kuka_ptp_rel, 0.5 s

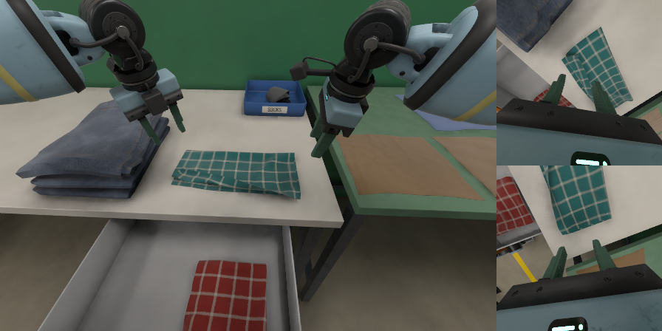R joints 132 34 -82 92 -87 91 -23, 583 -148 974, 19 12 -98, 97 -16 17, 50. L joints 139 33 -93 82 -81 88 87, 615 181 978, 16 -8 -98, 59 -79 16, 50. Torso joints 321. Base. Head 0 42. Camera 225 0 1228, 74 0 -67, 0 -100 0

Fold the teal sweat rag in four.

R: PTP_REL {A1 -0.28, A2 0.72, A3 -1.53, A4 7.00, A5 -4.93, A6 -1.71, A7 5.25}
R: GRIP(47.0)
L: PTP_REL {A1 -1.64, A2 -2.22, A3 1.19, A4 -3.62, A5 0.82, A6 1.88, A7 -19.16}
L: GRIP(49.5)
